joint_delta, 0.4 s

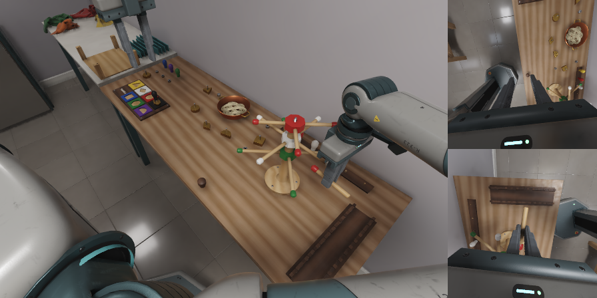R joints 105 59 -108 111 -84 83 -14, 552 -351 273, -1 0 -100, -91 42 1, 11. L joints 128 42 -104 108 120 -93 136, 521 210 498, 0 0 -100, 95 -31 0, 44. Torso joints 763. Base. Camera 113 -325 803, 56 39 -74, 52 -85 -5

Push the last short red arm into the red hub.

R524332521265571540483489 L501500501500501499500500 B500500500
